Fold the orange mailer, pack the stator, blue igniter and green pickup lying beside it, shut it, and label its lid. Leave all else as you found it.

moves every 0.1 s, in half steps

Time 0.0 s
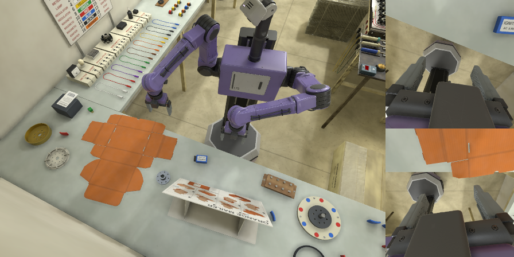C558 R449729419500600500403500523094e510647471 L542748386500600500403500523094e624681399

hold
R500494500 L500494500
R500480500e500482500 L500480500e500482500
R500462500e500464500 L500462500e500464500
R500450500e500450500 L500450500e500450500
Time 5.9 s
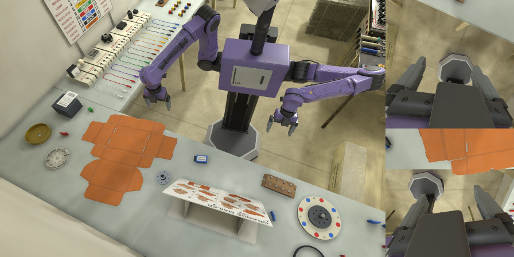C558 R450719419500600500403500523094e510637471 L598737389495598480403500524094e682676418

R533530510520496495500e490502495
R549544516530494494500e483504491
R564554523538490495500e481504487
R574560531546486499500e477506484
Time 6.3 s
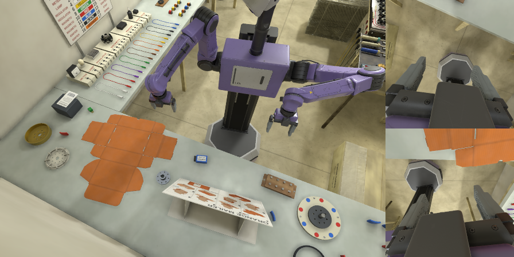C558 R457726422503599516402499520094e508637469 L598737389495598480403500524094e682676418

R579560538552482504500e473508482
R579554542555478514500e468510480 L500500500
R575548542552472520500e460512481
R571542535542466527500e450516480
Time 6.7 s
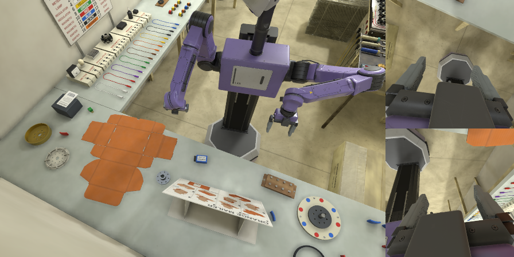C558 R472736429492588547401489505094e503639466 L598737389495598480403500524094e682676418

R568542521528462528500e434522481
R570544503510464525500e414530482
R579546486489470517500e393544486
R588542473470480504500e377556495
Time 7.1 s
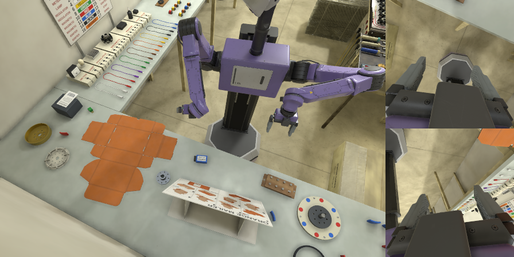C558 R485744430468579552405473481094e489644463 L598737389495598480403500524094e682676418

R591532463455490493500e372566504
R589518459447502484500e377574513
R583502456442512478500e385580523
R571486453442520474500e398582530
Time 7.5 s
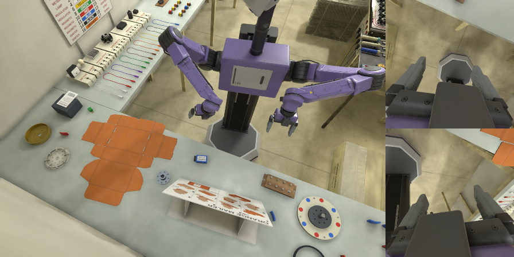C558 R500748423471592525404474487094e467656464 L598737389495598480403500524094e682676418

R557472452444526474500e410580535
R543464453448530474500e425576538
R529462460454530475500e441568537
R517462465460528479500e451558536
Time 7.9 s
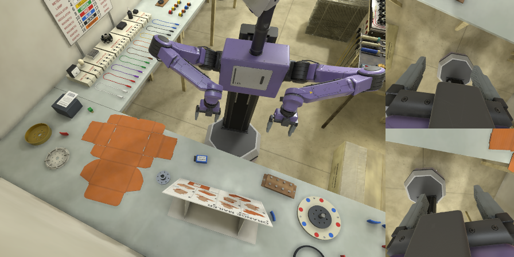C558 R509742415487599496401488510094e454669470 L598737389495598480403500524094e682676418

R510466473469522482500e464546529
R504474480477518488500e476534522
R501484488485512491500 L500500500
hold
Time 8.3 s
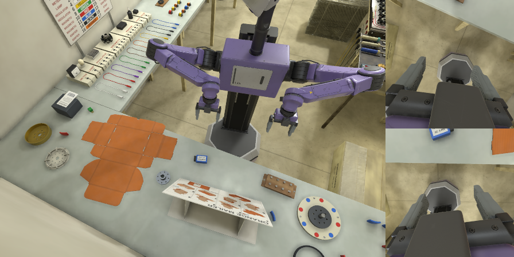C558 R510737411495598481403499523094e449676474 L598737389495598480403500524094e682676418

hold
hold
hold
B500500497
B500500491
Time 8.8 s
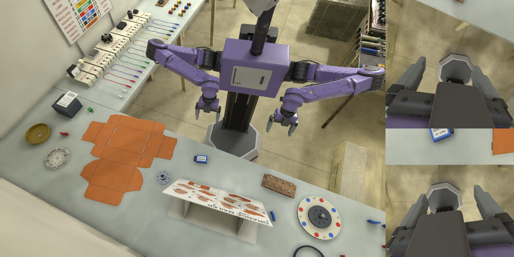C558 R510737411495598480403500524094e448677475 L597737389495598480403500524094e682676418

B500500484
B500500477
B500500471
L498500500 B500500465
